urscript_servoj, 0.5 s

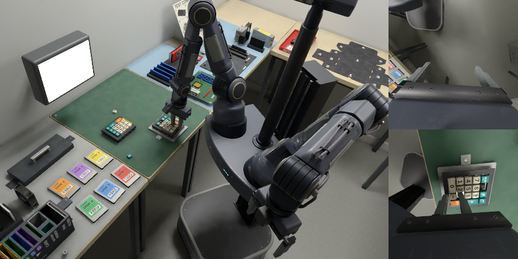R joints -11 23 -35 144 -31 10 156, 249 -276 50, 0 0 -100, 54 -84 0, 28. L joints 16 -5 -3 92 -19 87 -19, 327 412 357, 0 0 -100, 0 100 0, 110. Torso joints 550. Base. Camera 707 623 1054, -37 -60 -71, -90 42 11
servoj([-0.1867, 0.4093, -0.6163, 2.5135, -0.5453, 0.1798, 2.7268]) # right
rq_move(191) # right
servoj([0.2797, -0.0872, -0.0581, 1.6016, -0.3347, 1.5112, -0.3370]) # left
rq_move(0) # left
set_torso([0.550])
set_base([0.000, 0.000, 0.0000])

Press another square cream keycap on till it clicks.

servoj([-0.2276, 0.3828, -0.6515, 2.5138, -0.4857, 0.2085, 2.6666]) # right
rq_move(198) # right
servoj([0.2793, -0.0872, -0.0577, 1.6000, -0.3347, 1.5133, -0.3368]) # left
set_base([0.000, 0.000, -0.0003])
